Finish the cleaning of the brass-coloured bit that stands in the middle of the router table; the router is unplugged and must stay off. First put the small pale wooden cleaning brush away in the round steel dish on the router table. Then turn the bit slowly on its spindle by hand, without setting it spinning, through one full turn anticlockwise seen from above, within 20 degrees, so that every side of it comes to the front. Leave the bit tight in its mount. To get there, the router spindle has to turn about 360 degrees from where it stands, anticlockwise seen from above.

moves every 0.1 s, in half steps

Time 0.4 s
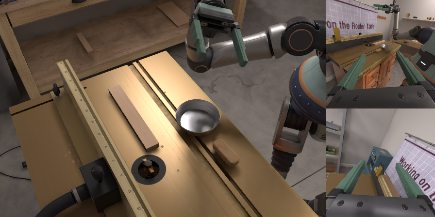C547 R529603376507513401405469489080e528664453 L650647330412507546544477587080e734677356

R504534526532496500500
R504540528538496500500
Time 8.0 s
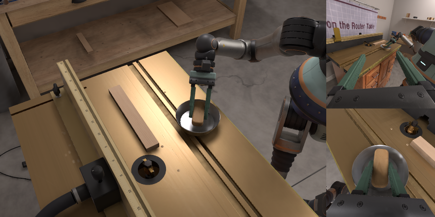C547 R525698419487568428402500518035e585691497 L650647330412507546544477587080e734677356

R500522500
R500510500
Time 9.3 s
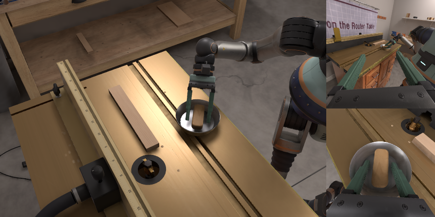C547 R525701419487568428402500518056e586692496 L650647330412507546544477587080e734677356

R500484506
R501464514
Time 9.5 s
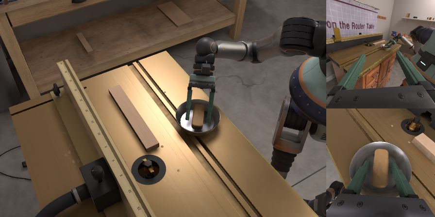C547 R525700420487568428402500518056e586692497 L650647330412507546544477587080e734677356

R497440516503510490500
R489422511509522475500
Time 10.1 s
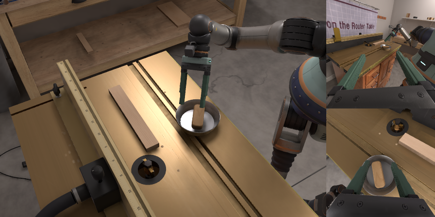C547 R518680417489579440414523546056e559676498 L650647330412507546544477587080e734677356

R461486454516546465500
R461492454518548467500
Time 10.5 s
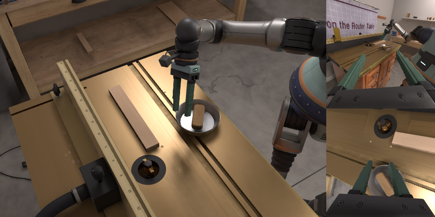C547 R510678408492589455443533575042e541662489 L650647330412507546544477587080e734677356

R463502454516550475500e444452441
R465502456517550477500e450452435
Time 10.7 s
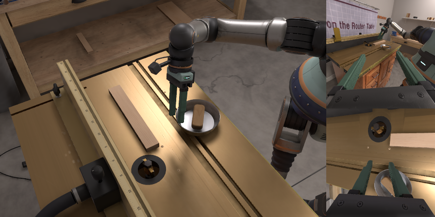C547 R506679403493592462461532586042e535656483 L650647330412507546544477587080e734677356

R465500456519552479500
R463502454519554481500
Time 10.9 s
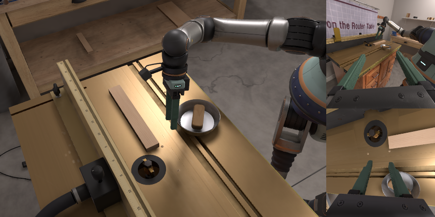C547 R502679398495595470481528594042e530650476 L650647330412507546544477587080e734677356

R463506454519554483500
R461506452519552485500
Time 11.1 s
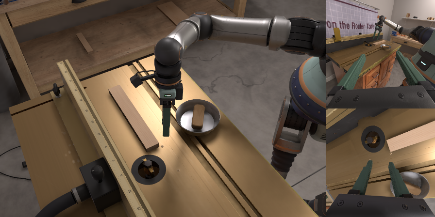C547 R498680393496598478502522598042e526643468 L650647330412507546544477587080e734677356

R459510448519554487500
R459514448519554491500e490422404
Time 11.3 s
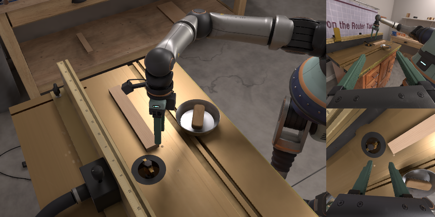C547 R493681387498599487523513596042e524635459 L650647330412507546544477587080e734677356

R461522450520548493500
R463526458516542495500e508444403
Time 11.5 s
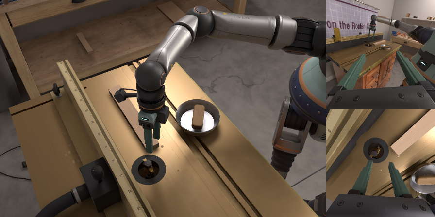C547 R489683382499600494540505591042e524627448 L650647330412507546544477587080e734677356

R476536471510528497500e508470427
R487534487504514502500e506484464
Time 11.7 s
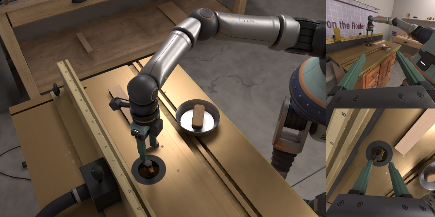C547 R487686379501600499551500586042e525623439 L650647330412507546544477587080e734677356

R496524496502506502500e503494486
hold
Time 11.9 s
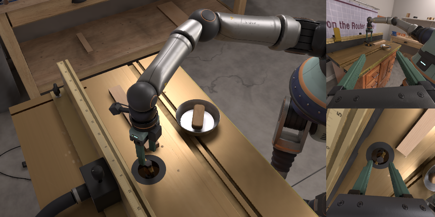C547 R486689378500600500553500585042e525622437 L650647330412507546544477587080e734677356

hold
hold
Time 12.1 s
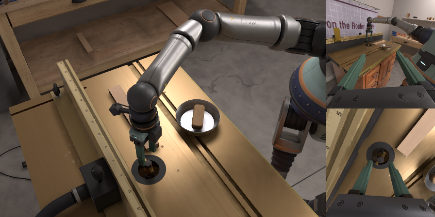C547 R486690378500600500553500585042e525622437 L650647330412507546544477587080e734677356

R500516500
R500532500e500502496
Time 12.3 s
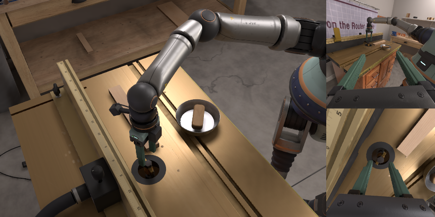C547 R486691378500600500553500585042e525623437 L650647330412507546544477587080e734677356

R500538500e502500496
R502532498e502498492
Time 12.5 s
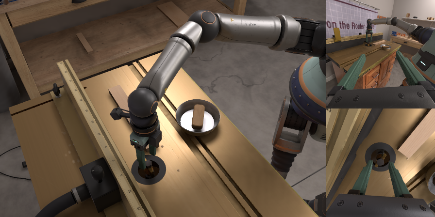C547 R486695378500600500553500585042e525622436 L650647330412507546544477587080e734677356

R502524500e502498494
R500514500e502498496
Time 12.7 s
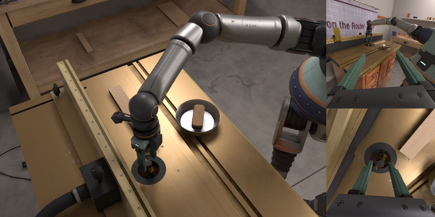C547 R486698378500600500553500585042e526622435 L650647330412507546544477587080e734677356

R500506500
hold
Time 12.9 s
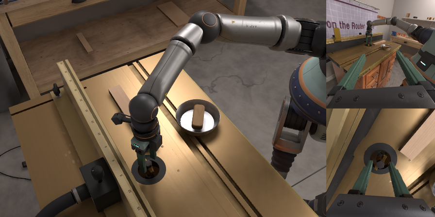C547 R486699378500600500553500585042e526622435 L650647330412507546544477587080e734677356

R500500500
R500500500500500500475
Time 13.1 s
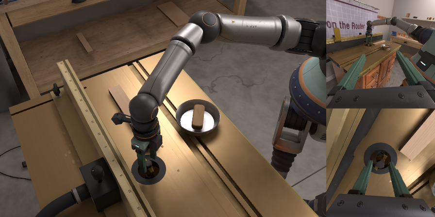C547 R486699378500600500553500585042e526622435 L650647330412507546544477587080e734677356

hold
R500500500
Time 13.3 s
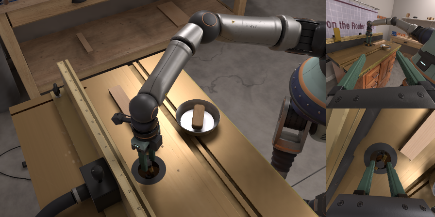C547 R486699378500600500553500585026e526622435 L650647330412507546544477587080e734677356

hold
hold
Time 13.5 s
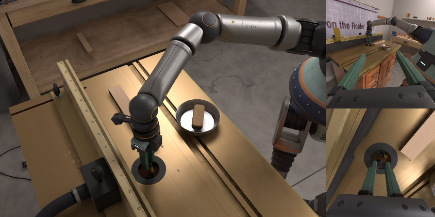C547 R486699378500600500553500585020e526622435 L650647330412507546544477587080e734677356

hold
hold
R500500502500500500495
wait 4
R500500502500488500500
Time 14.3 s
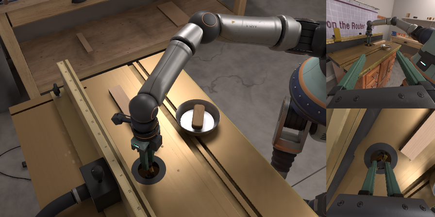C547 R486699378500600500552500585020e526622435 L650647330412507546544477587080e734677356

R500500500500476500500
R500500500500462500500
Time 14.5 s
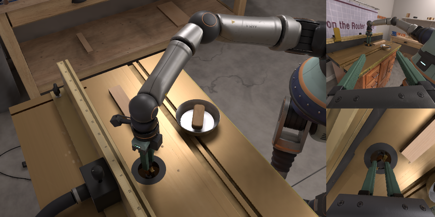C547 R486699378500600500545500589020e526622435 L650647330412507546544477587080e734677356

R500500500500450500500
R500500500502446500500
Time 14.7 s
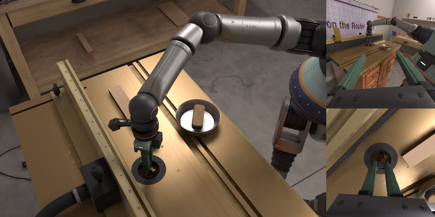C547 R486699378500600500528500596020e526623435 L650647330412507546544477587080e734677356

R500500500502446500500
R500500500500446500500
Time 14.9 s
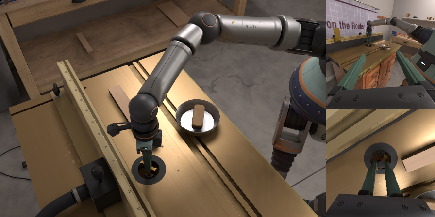C547 R486699378500600500509500600020e526623435 L650647330412507546544477587080e734677356

R500500500500444500500
R500500500500444500500
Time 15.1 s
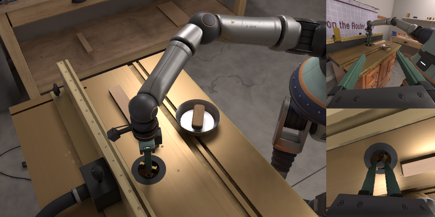C547 R486699378500600500482500598020e526623435 L650647330412507546544477587080e734677356

R500500500500446500500
R500500500500446500500
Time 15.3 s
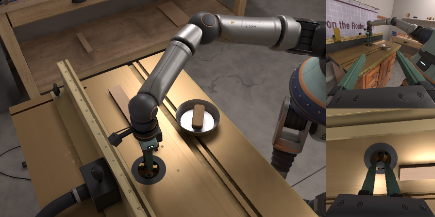C547 R486699378500600500468500595020e525623435 L650647330412507546544477587080e734677356

R500500500500446500500
R500500500500446502500
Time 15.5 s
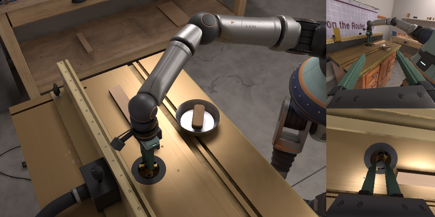C547 R486699378500600500445500584020e525623436 L650647330412507546544477587080e734677356

R500500500500446502500
R500500498500446500500
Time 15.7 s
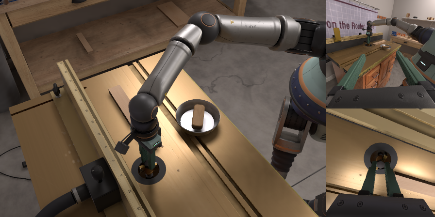C547 R486699378500600500433500574020e525623436 L650647330412507546544477587080e734677356

R500500498502444500500e505488492
R500500498500444500500
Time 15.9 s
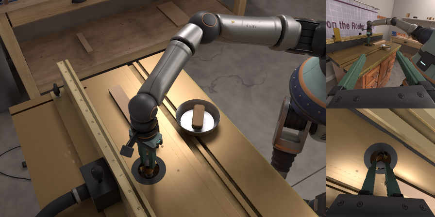C547 R486699378500600500419500559020e526623435 L650647331412507546544477587080e734677356

R500500498500446500500
R500500498500446502500
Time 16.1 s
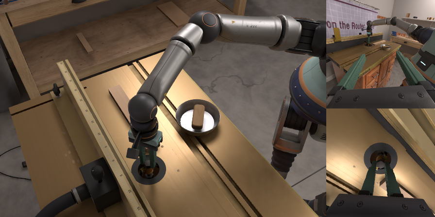C547 R486699378500600500409500541020e526622435 L650647331412507546544477587080e734677356

R500500498500446502500
R500500498500446500500
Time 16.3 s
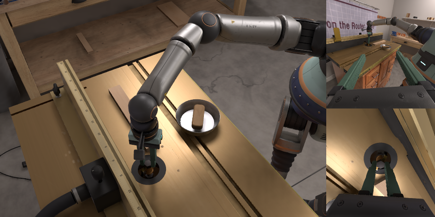C547 R486699378500600500402500517020e526622435 L650647331412507546544477587080e734677356

R500500498500444500500
R500500498500444500500
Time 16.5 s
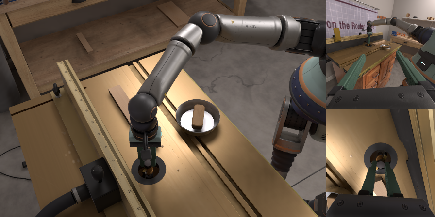C547 R486699378500600500400500497020e526623435 L650647331412507546544477587080e734677356

R500500498500446500500
R500500498500446502500
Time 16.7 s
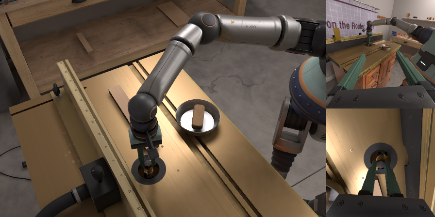C547 R486699378500600500403500477020e525623435 L650647331412507546544477587080e734677356

R502500498500446502500
R502500498500444500500
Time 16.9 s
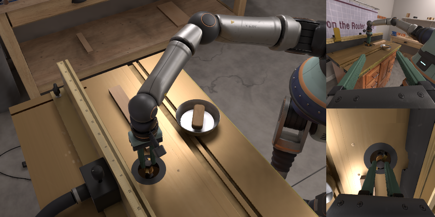C547 R486699378500600500410500457020e525623435 L650647331412507546544477587080e734677356

R502500498500444500500
R502500498500446500500
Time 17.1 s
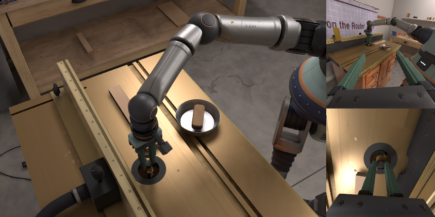C547 R486699378500600500417500444020e525623435 L650647331412507546544477587080e734677356

R502500498500448500500
R502500498500454500500
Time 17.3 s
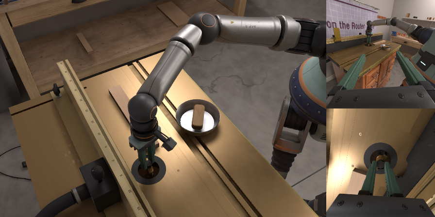C547 R486699378500600500433500426020e525623435 L650647331412507546544477587080e734677356

R502500498500464500500
R502500500500474500500
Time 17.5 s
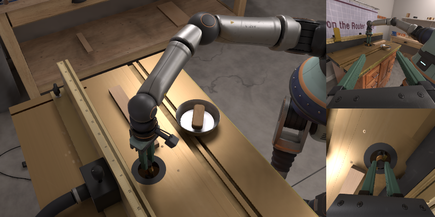C547 R486699378500600500443500418020e525623435 L650647331412507546544477587080e734677356

R502500500500484500514
R502500500500492500500
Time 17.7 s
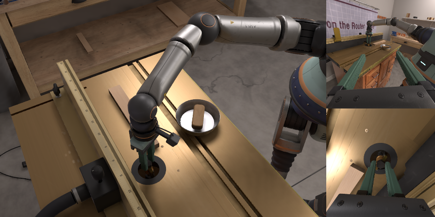C547 R486699378500600500447500415028e525624436 L650647330412507546544477587080e734677356

hold
hold
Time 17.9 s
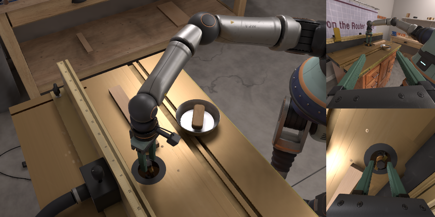C547 R486699378500600500447500415034e525624436 L650647330412507546544477587080e734677356

R500500500500504500500
R500500500500528500500e504488494
